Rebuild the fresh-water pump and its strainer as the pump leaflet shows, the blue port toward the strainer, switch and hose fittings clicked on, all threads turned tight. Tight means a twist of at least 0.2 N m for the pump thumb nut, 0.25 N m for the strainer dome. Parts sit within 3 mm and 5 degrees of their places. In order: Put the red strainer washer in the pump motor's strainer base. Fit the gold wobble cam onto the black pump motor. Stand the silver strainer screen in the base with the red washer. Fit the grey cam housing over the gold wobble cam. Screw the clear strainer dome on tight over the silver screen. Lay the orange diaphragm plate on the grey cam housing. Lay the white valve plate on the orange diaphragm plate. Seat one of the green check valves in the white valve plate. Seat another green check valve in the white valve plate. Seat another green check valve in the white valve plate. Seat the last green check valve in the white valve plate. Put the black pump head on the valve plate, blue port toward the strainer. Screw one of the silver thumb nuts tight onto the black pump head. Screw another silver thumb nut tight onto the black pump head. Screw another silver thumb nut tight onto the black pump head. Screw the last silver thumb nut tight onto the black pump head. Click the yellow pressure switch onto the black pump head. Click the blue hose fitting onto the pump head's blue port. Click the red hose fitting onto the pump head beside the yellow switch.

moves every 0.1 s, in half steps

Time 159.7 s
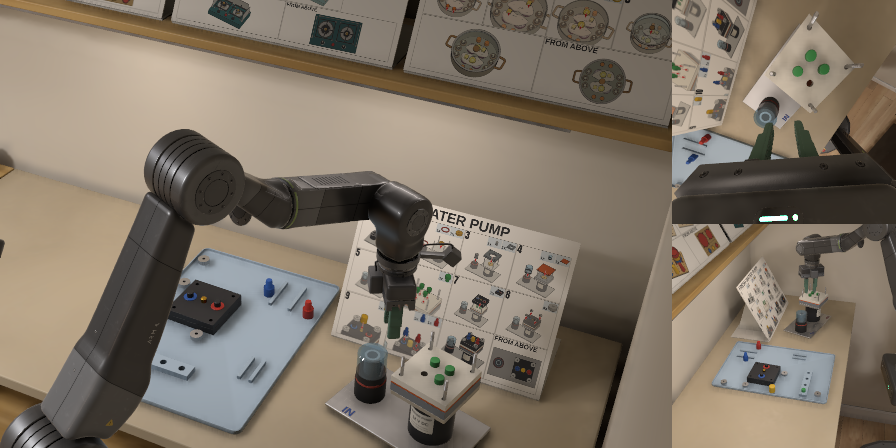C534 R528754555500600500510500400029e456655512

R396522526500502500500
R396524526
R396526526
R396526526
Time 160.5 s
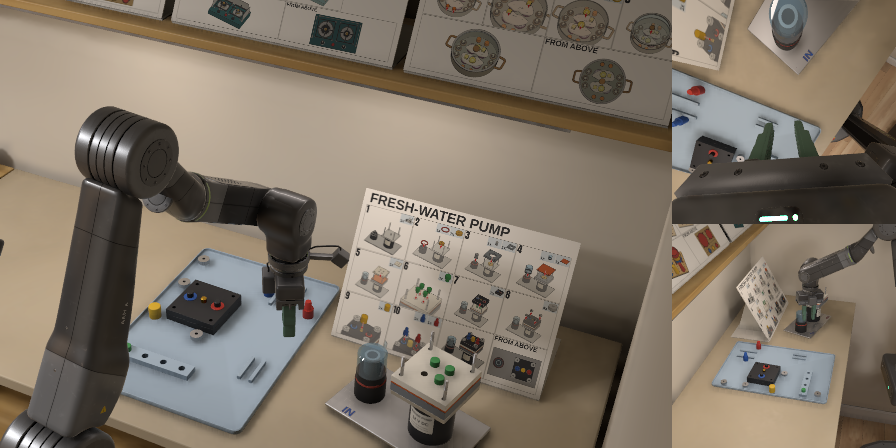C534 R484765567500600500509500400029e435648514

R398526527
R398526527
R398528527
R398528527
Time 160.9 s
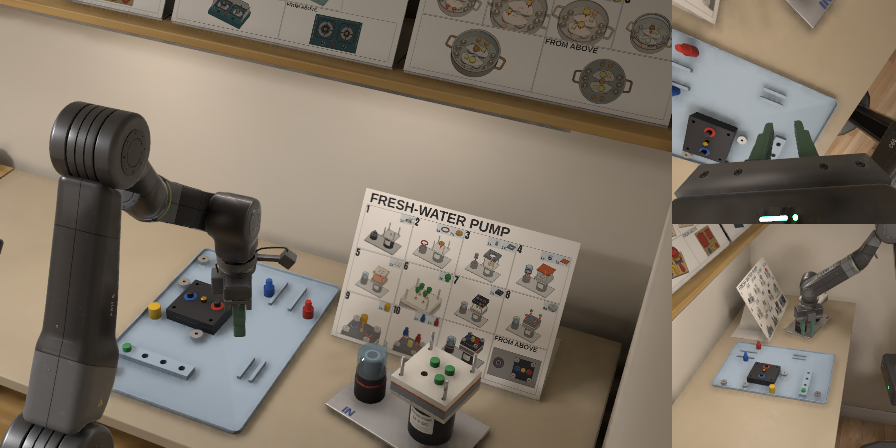C534 R462771573501600499508499400029e426648517

R398526527501502502500
R398526527
R398528527
R398528527
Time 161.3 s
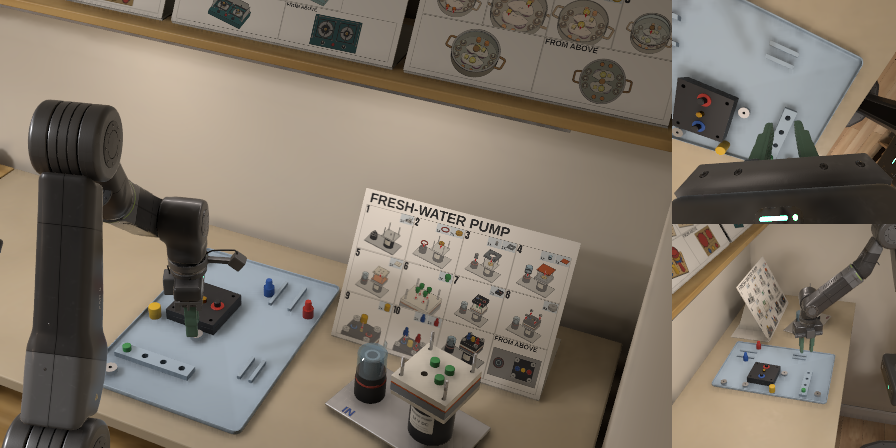C534 R440777579500600500507500400029e417649522

R400526527
R400526527
R405530525
R411534522
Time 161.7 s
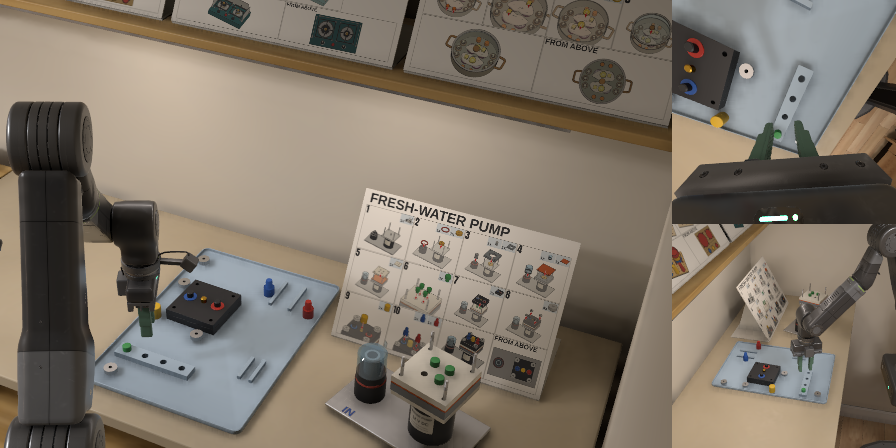C534 R419784585500600500507500400029e407653528

R433534518502502501500
R463530509
R487522503
R498510499499500502500
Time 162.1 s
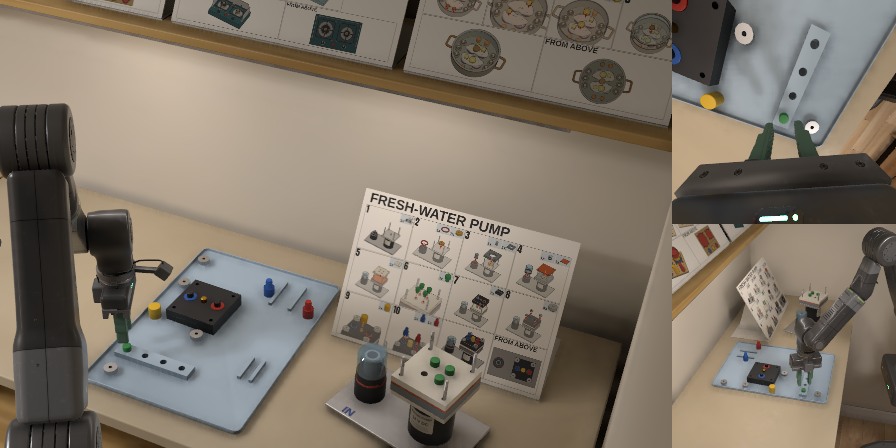C534 R409790588501600500506500400029e401657534

hold
hold
hold
R501498498
R503498497
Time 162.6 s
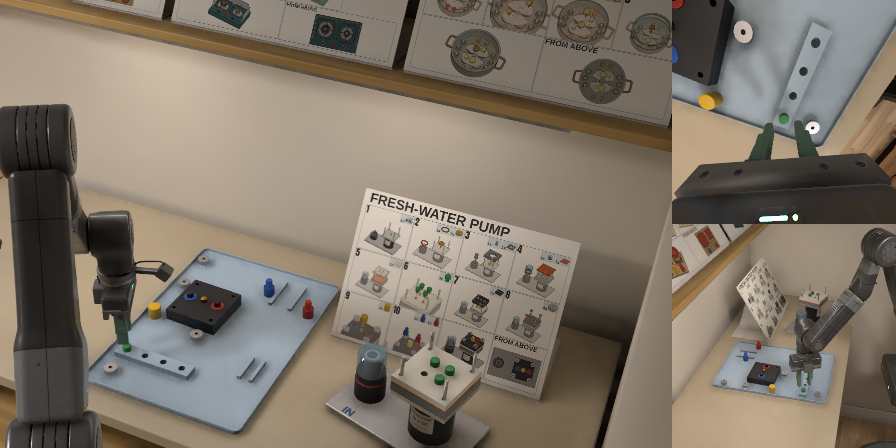C534 R409791588500600500506500400029e401657534

hold
hold
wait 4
R501516498
R502532499
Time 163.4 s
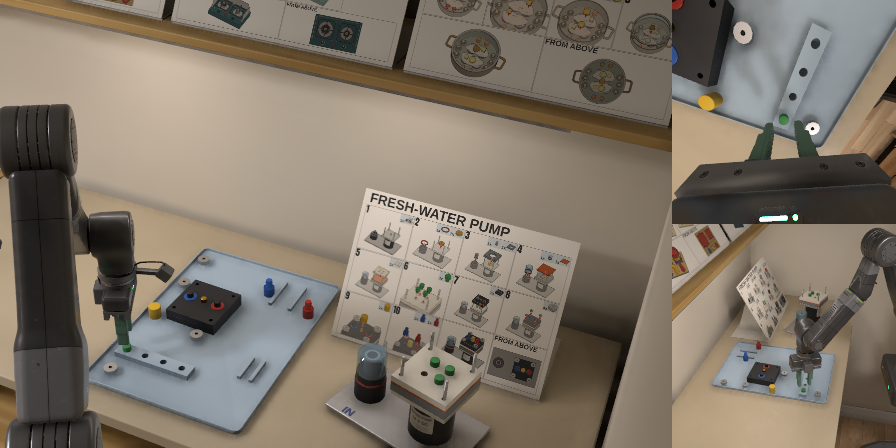C534 R409792588500600500506500400029e401658535

R502536499
R501528498
R501514498
R501504496500500500471
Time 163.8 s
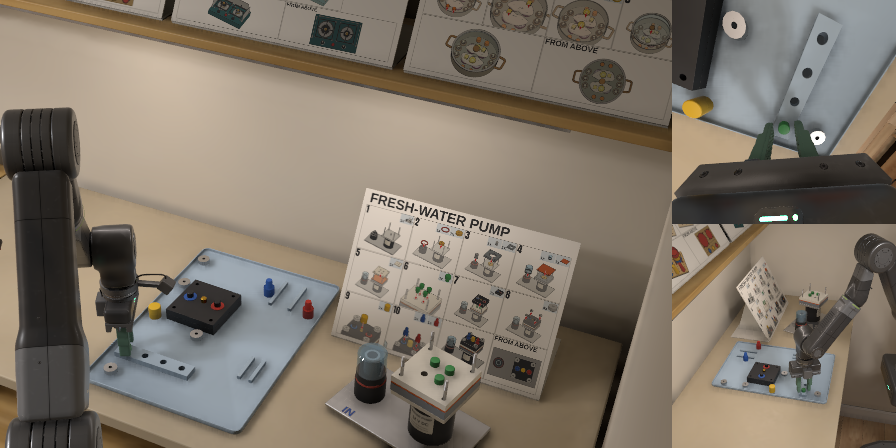C534 R409798588500600500506500400029e401661539

hold
hold
hold
hold
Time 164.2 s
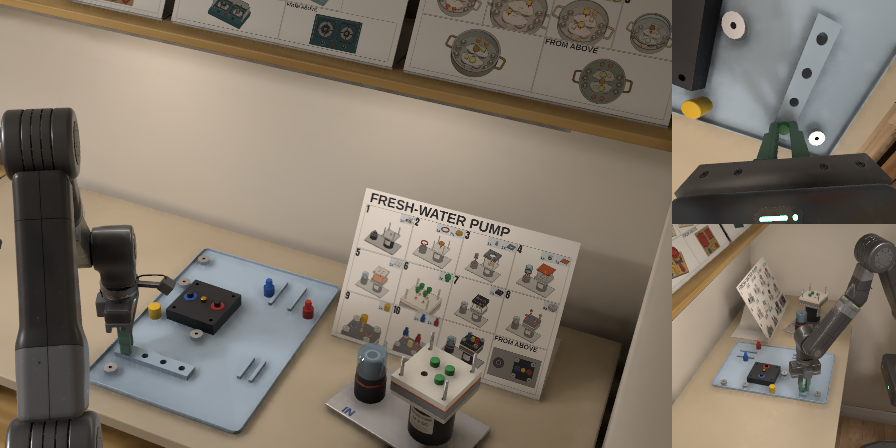C534 R409798588500600500506500400015e401661539

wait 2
R501484498
R505470497
R526454488
R555446479
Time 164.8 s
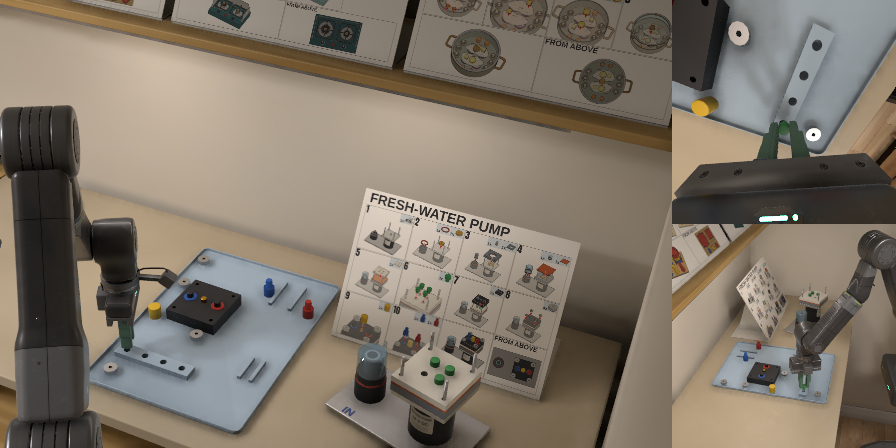C534 R411793587500600500506500400015e403658535

R580448471
R593458469
R600464466501498498500
R602466465
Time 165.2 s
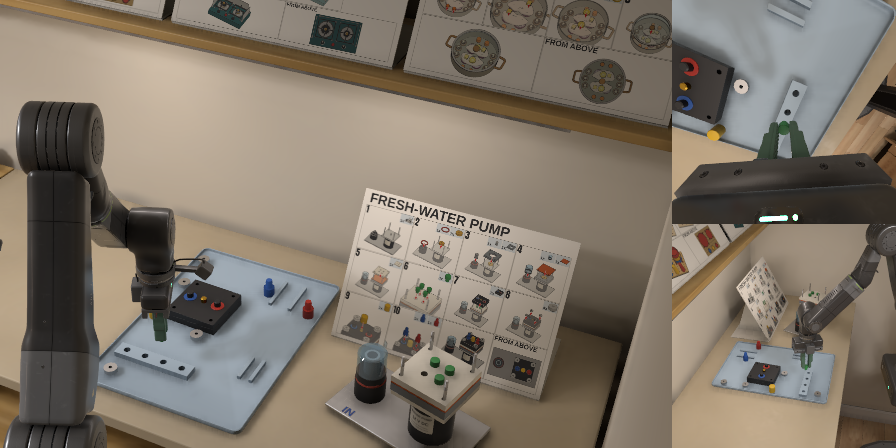C534 R430783581500600500506500400015e413652526

R601464462
R600464464
R600464464
R600464466500498500500
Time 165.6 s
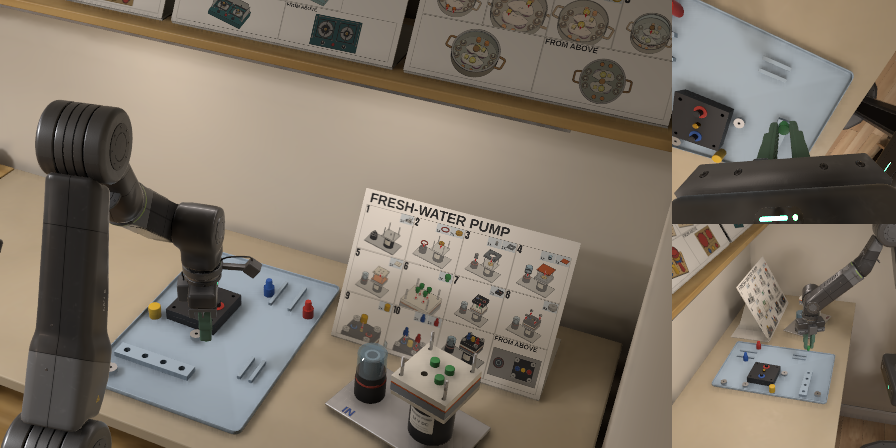C534 R452776573500600500507500400015e423648519

R600466464
R600466464
R602464467499500498500
R600464466
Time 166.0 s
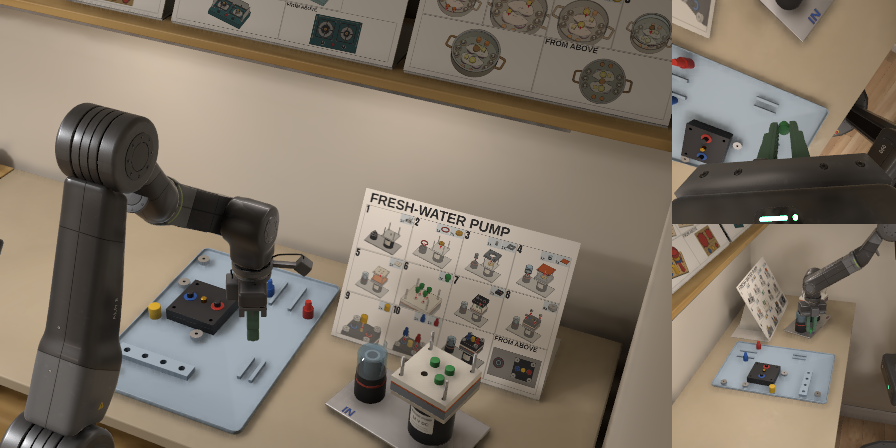C534 R474768566499600500508500400015e431647513

R600466464
R600466464
R598464466500498500500
R598464466
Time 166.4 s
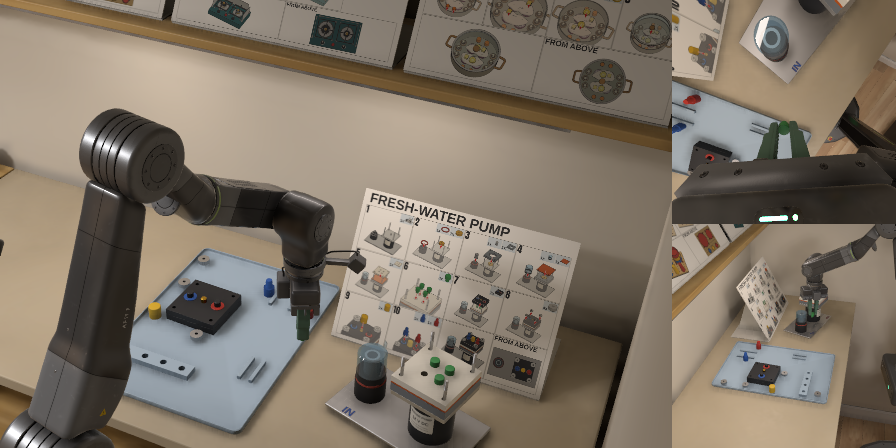C534 R496761559499600500508500400015e440648510

R598464464
R598466464
R598466466499498498500
R600466466
